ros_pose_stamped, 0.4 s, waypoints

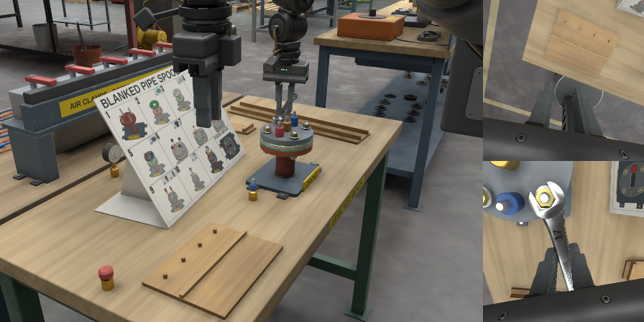R 553 -214 150, 0 0 -100, 97 23 0, 17. L 426 331 317, 0 0 -100, 16 -99 0, 24. Base. Camera 71 857 541, 45 -79 -42, -87 -50 0
right_pose: {position: {x: 0.5529, y: -0.2139, z: 0.1495}, orientation: {x: 0.621, y: 0.784, z: 0.001, w: 0.002}}
right_gripper: {position: 0.0174}
left_pose: {position: {x: 0.4264, y: 0.3307, z: 0.3172}, orientation: {x: -0.997, y: -0.078, z: 0.001, w: 0.001}}
left_gripper: {position: 0.0243}
base: {forward: 0.0000, left: 0.0000, turn_left: 0.000}

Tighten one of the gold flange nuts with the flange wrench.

right_pose: {position: {x: 0.5311, y: -0.2173, z: 0.1493}, orientation: {x: 0.731, y: 0.682, z: -0.003, w: 0.001}}
right_gripper: {position: 0.0004}
left_pose: {position: {x: 0.4255, y: 0.3298, z: 0.3180}, orientation: {x: -0.997, y: -0.078, z: 0.001, w: 0.001}}
base: {forward: 0.0001, left: 0.0000, turn_left: 0.000}
